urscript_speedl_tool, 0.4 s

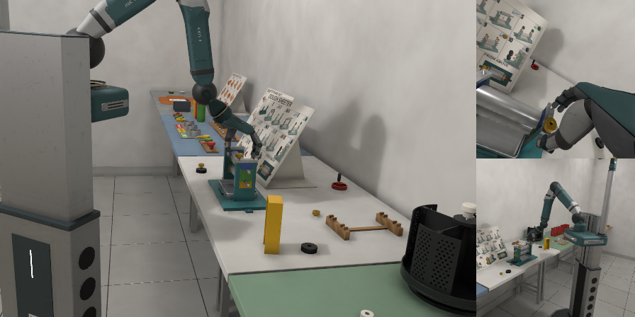R 35 363 1402, 6 99 16, 100 -7 4, 61, tips 16 6 124, 21 82 126, 4 83 125. Base. Camera 1389, 2 26 96, 100 -6 0

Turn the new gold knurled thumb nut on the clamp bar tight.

speedl(in_tool([0.007, 0.023, -0.003, -0.05, -0.31, -0.46]), a=5)
rq_move(84)
set_thumb([-0.002, 0.013, 0.001])
set_index([0.000, 0.000, 0.000])
set_middle([0.000, 0.000, 0.000])
set_base([0.000, 0.000, 0.000])
